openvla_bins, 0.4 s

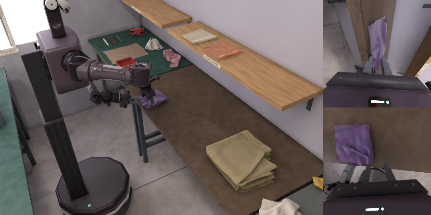R -71 -43 1889, 18 62 76, 59 56 -59, 38. L -148 -45 2012, 95 11 30, 26 -81 -52, 24. Base. Camera 1176, -7 -80 -59

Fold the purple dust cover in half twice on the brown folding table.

128 128 128 128 128 128 88 130 128 129 122 104 162 55 128 128 128
